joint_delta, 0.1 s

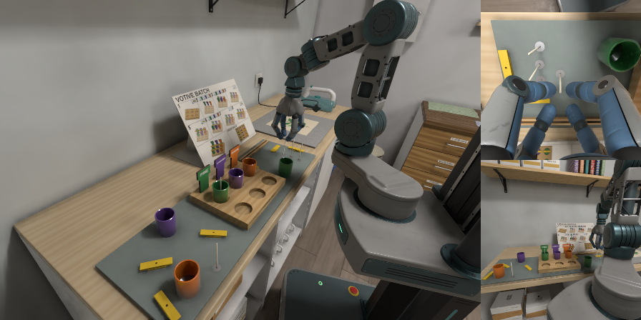R joints 60 -23 -6 132 -1 54 -62, 353 -301 128, 0 1 -100, 90 43 0, 26, tips 0 -22 158, 22 0 157, 0 22 158, -22 0 157. Torso joints 572. Camera 357 580 520, 17 -84 -52, -97 -23 5

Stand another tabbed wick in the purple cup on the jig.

R500500509507501484500494t500505500i495500500m500494500r504500500
